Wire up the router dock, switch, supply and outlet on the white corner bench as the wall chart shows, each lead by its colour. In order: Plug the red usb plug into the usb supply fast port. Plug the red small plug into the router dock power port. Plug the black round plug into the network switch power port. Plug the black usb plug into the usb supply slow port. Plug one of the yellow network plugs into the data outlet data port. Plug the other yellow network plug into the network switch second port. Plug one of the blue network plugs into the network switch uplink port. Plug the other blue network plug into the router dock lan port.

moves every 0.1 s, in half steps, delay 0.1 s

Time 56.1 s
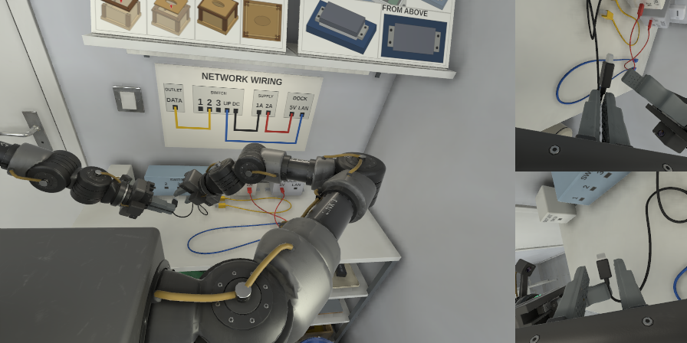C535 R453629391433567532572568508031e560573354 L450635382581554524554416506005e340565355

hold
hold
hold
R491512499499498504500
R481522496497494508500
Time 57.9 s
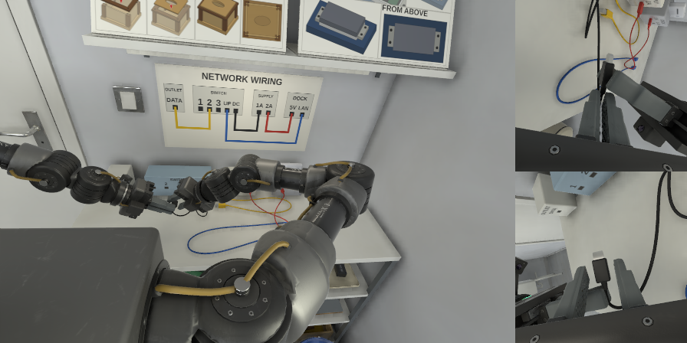C535 R448635389429564529569572510031e558579356 L450635382581554524554416506005e340565355

hold
hold
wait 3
L500500500500500500526
hold
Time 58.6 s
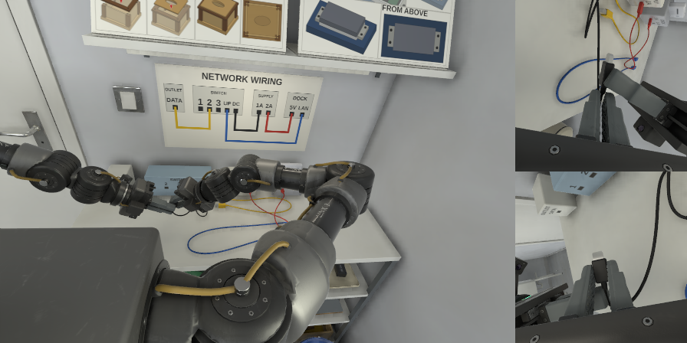C535 R448635390429564529569572510016e558579356 L450635382581554524554416506005e340565355

hold
hold
hold
hold
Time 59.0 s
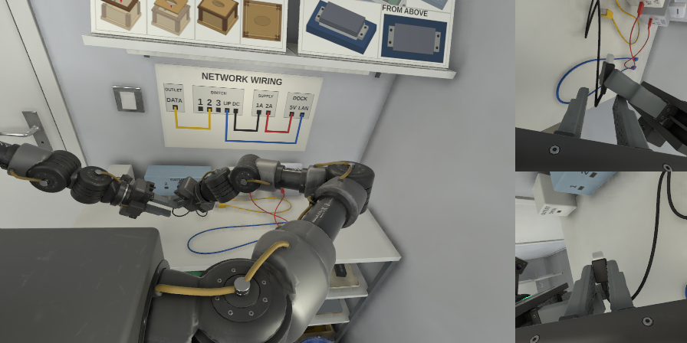C535 R448635389429564529569572510016e558579356 L450635382581554524554416506031e340565355

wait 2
L482488494
R503500502500500497500 L461476489
R526504516501500488500 L436470486500498503500
R552508534502500477500 L416472487500498510500
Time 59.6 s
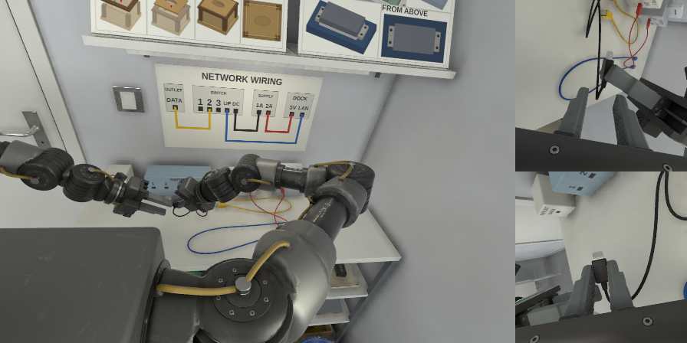C535 R449635390430565529569571510016e558579356 L445632381581554524554416506031e337564353

R580514553503500468500 L395480489502496518500e437438457
R595518560504500461500 L383486492503494524500e428444449
R601518565503500458500 L375492492503494527500e428456443
R600516567506502457500 L371492494503494530500e430460440
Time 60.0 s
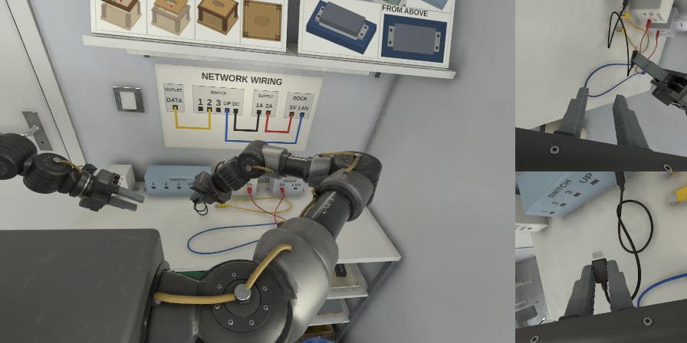C535 R464638400445578530583554511016e559573355 L424628379573563527564423507031e323554345

R600518567506502457500 L369494494504494532500e431470438
R597518564508502459500 L373494495502492531500
R585526563508502459500 L395496496501494526500
R573534562508502461500e464486523 L421498497502496518500
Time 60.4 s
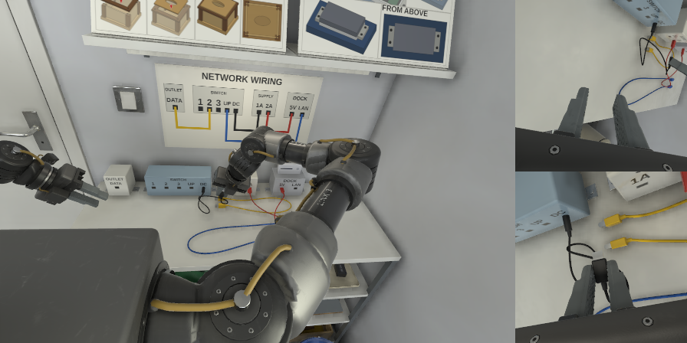C535 R483642413469589534595529512016e556566357 L399627378558575532577437509031e309548333

R554544558508500464500e455496529 L456500500502498511500e479498478
R539548552508500469500 L482500502
R522544541507500476500
R516534529506500482500
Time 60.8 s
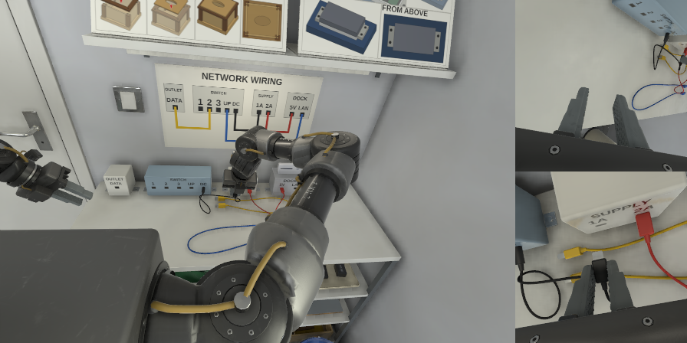C535 R494650424489592538599506513016e548565362 L391627378552578534581442509031e305546327

R508520516
hold
hold
hold
hold
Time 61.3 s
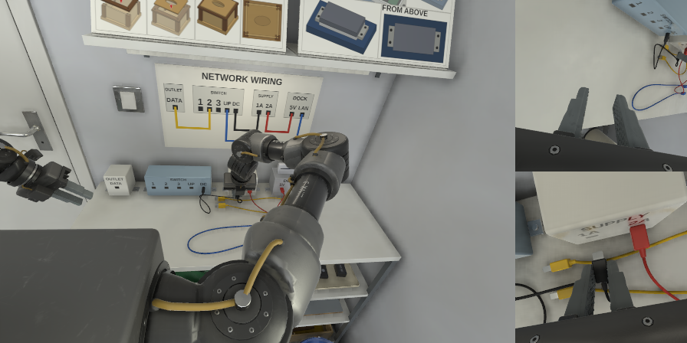C535 R495654427495591540599500513016e544567364 L391627378552578534581442509031e305546327

R495498514500502500500
R493498527500504500500
R493498527
R496500519
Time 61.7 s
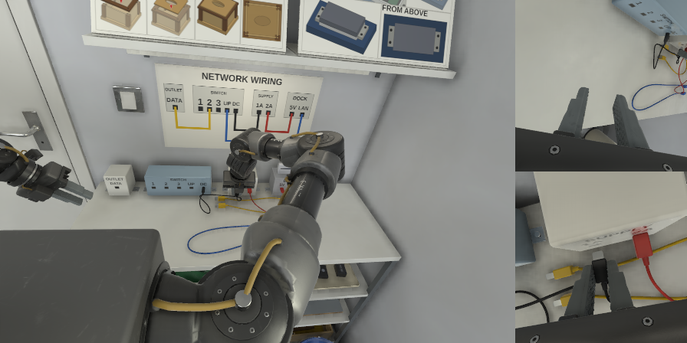C535 R494653431495591540599500511016e542567366 L391627378552578534581442509031e305546327

R498500513
R500498510
hold
hold
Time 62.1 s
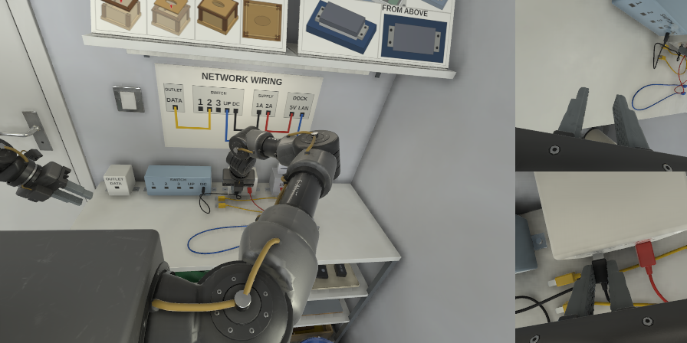C535 R494653432495592540599500511016e540568367 L391627378552578534581442509031e305546327

hold
R499498512
R498498516
R498498520
R498500520
